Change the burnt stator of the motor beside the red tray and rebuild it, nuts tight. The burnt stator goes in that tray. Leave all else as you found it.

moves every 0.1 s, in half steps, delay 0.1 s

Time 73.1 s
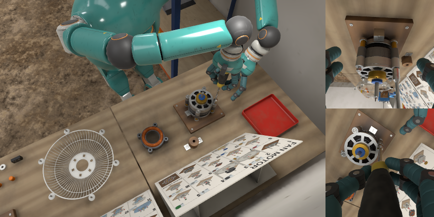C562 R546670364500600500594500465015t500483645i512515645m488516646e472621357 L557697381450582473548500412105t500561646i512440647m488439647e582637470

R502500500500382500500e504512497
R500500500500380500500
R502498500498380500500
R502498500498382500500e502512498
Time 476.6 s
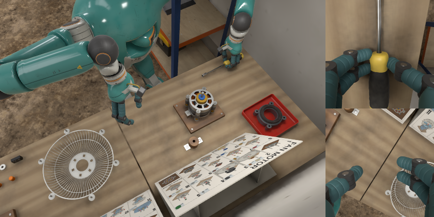C562 R473663334517597480455490411047t500468646i512531646m488532646e391624337 L571723431497600498455500589018t500517644i512482646m488482646e584645503

Lt500500499i500501500m500501500
Lt500501500i500499500m500499500
Lt500502500i500497500m500497500
Lt500502500i500496500m500496500
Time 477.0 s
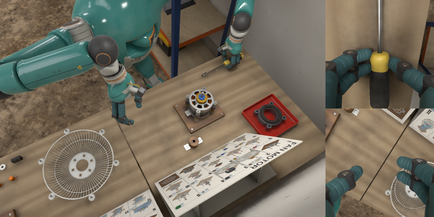C562 R473663334517597480455490411047t500468646i512531646m488532646e391624337 L571724431497600498455500589022t500520645i512481646m488481646e584645503

Lt500508500i500492500m500491500
Lt500514500i500489500m500489500
Lt500511500
hold
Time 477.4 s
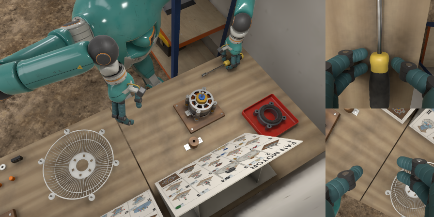C562 R473663334517597480455490411047t500468646i512531646m488532646e391624337 L571724431497600498455500589041t500530645i512472646m488472646e584645503

hold
L500492500
L500478500
L500462500
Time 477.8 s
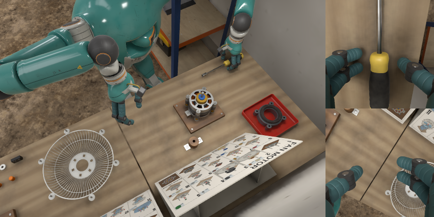C562 R473663334517597480455490411047t500468646i512531646m488532646e391624337 L571723431497600498455500589048t500533645i512468646m488469646e584645503

L502450500t500500501i500500501
L500434500
L502416500
L502402500e489466508
